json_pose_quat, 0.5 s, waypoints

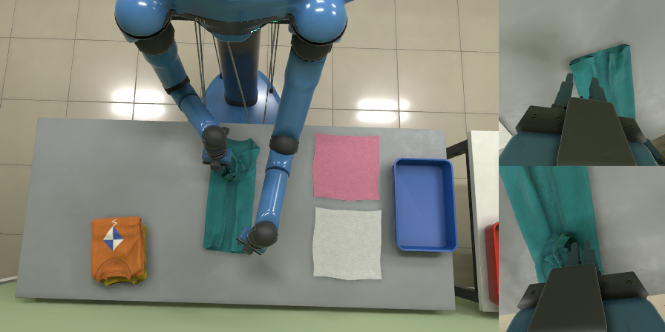R 375 -55 59, 30 1 -95, -8 -100 -4, 12. L 643 55 89, 16 -25 -95, -51 -85 13, 34. Base. Camera 600 58 1452, -17 0 -99, -3 100 1
{"right": {"position": [0.375, -0.055, 0.059], "rotation": [0.012, -0.987, 0.045, -0.151], "gripper": 0.012}, "left": {"position": [0.643, 0.055, 0.089], "rotation": [0.099, 0.956, -0.253, 0.113], "gripper": 0.034}, "base": [0.000, 0.000, 0.000]}

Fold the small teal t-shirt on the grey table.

{"right": {"position": [0.381, -0.037, 0.041], "rotation": [0.001, -0.991, 0.043, -0.124], "gripper": 0.009}, "left": {"position": [0.643, 0.061, 0.089], "rotation": [0.073, 0.930, -0.346, 0.105], "gripper": 0.037}}
